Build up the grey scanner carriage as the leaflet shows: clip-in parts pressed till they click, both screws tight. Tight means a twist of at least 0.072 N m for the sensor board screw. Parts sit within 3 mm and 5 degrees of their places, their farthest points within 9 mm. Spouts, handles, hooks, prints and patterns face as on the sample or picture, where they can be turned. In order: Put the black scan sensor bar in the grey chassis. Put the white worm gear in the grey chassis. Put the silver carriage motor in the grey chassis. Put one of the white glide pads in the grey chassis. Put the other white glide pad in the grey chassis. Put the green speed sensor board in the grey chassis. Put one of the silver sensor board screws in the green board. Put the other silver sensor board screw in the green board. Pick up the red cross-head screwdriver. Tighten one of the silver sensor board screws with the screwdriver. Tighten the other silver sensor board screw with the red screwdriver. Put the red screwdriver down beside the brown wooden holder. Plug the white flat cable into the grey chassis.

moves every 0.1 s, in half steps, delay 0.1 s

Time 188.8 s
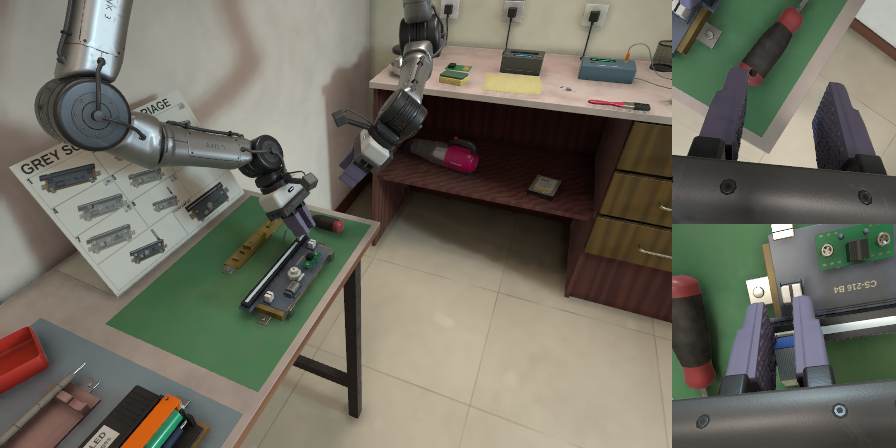C538 R478645433545586477455500411015e407561397 L501625457436577502503500600046e550573533

hold
hold
R498510500
R498502500500500500511
hold
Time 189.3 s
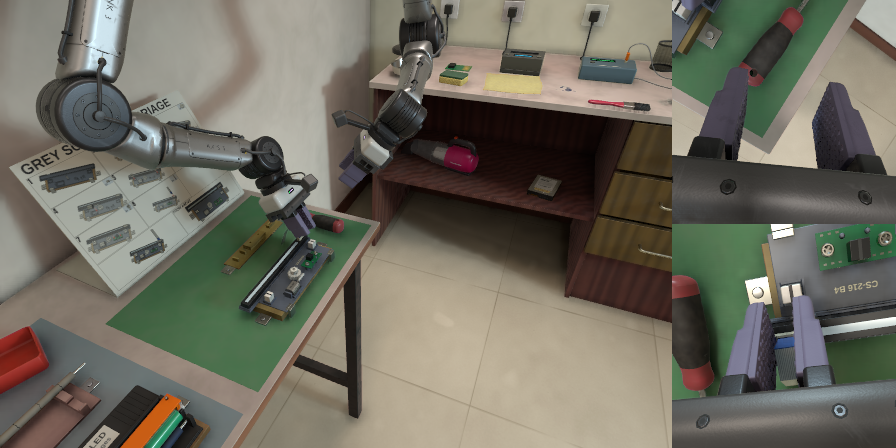C538 R478645433545586477455500411015e407561397 L501625456436577502503500600046e550573533

hold
hold
hold
hold
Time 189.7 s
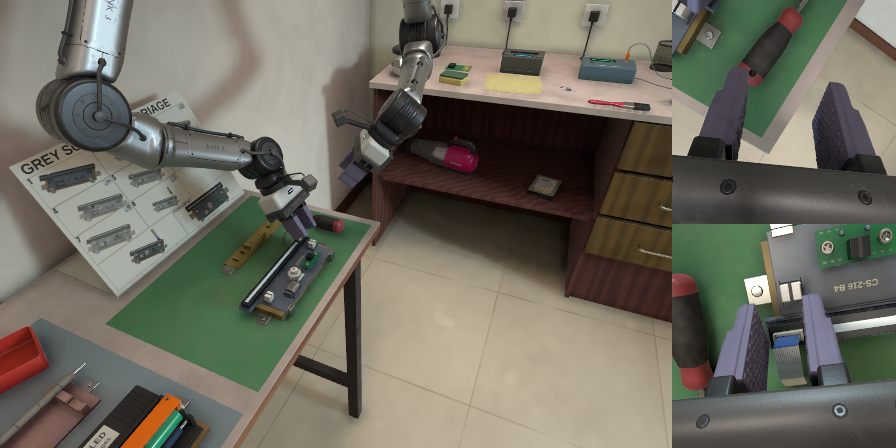C538 R478646434545586477455500411026e407561397 L500625457436577502503500600046e550573533

R500496500
R500478500
R500458498e495486480
R499438492
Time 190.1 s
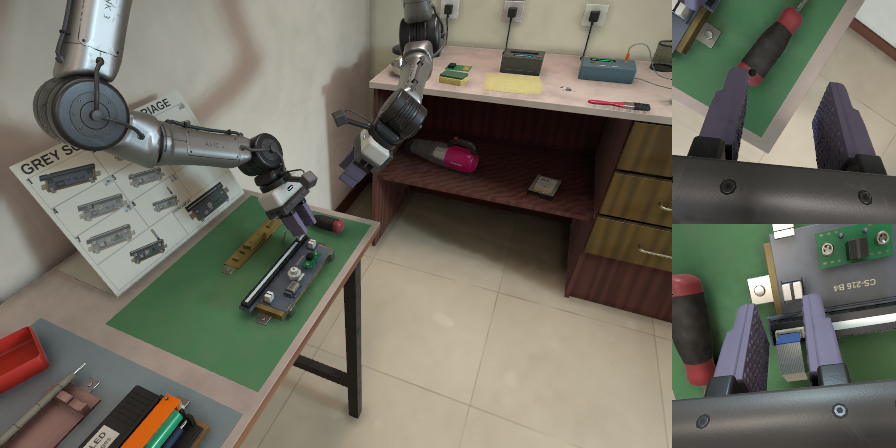C538 R478642434545586477455500411026e406560397 L501625457436577502503500600046e550573533

R500426482500500500540
R495422464500500500540
R491424447500500500540
R489434431500500500540
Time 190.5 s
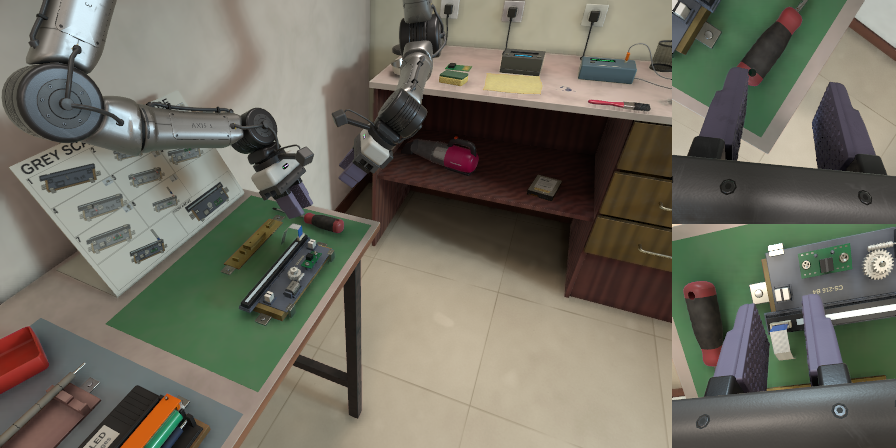C538 R477627428545586477455500411026e403554390 L501625457436577502503500600046e550573533

R488448421500500500540
R488464421500500500540
R489480429500500500540
R491498447500500500539
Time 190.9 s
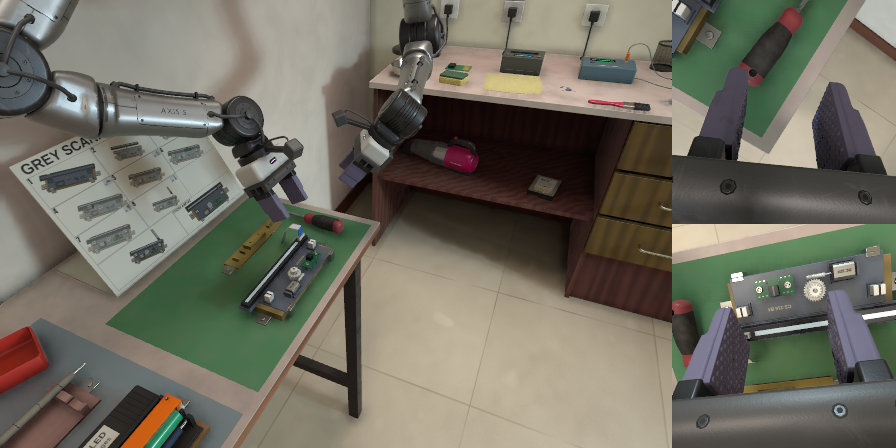C538 R474617413545586478455500411059e395541381 L500625457436577502503500600046e550573533

R495510462
R498510482
hold
hold
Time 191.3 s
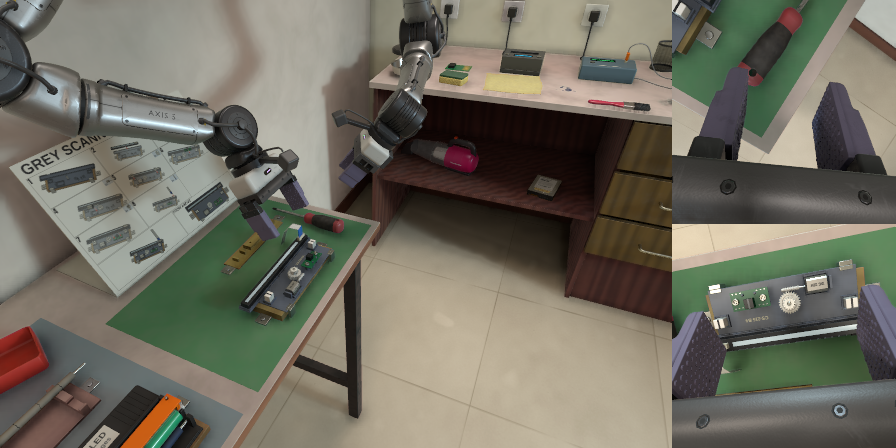C538 R473618406545587478455500411094e393537378 L500625457436577502503500600046e550573533

hold
hold
hold
hold
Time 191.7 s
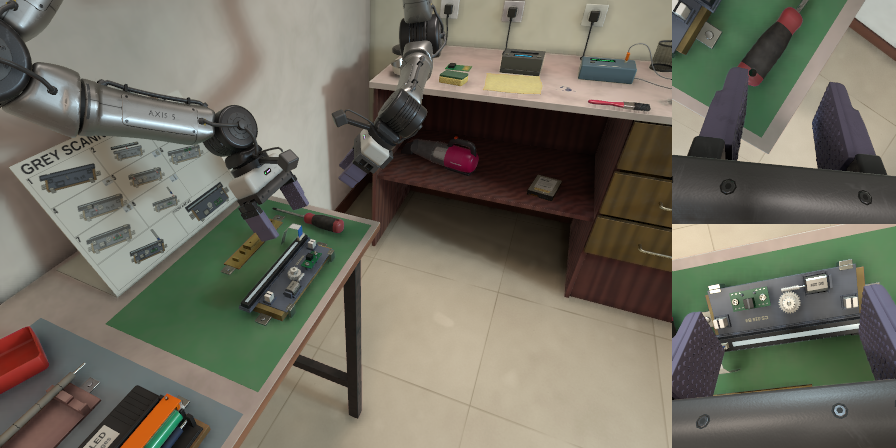C538 R473618406545587478455500411094e393537378 L500625457436577502503500600046e550573533

hold
hold
hold
hold
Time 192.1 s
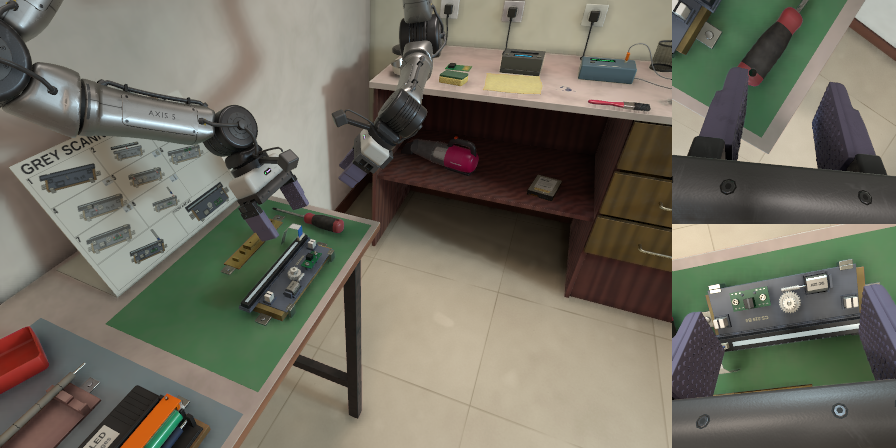C538 R473618406545587478455500411094e393537378 L500625457436577502503500600046e550573533

done
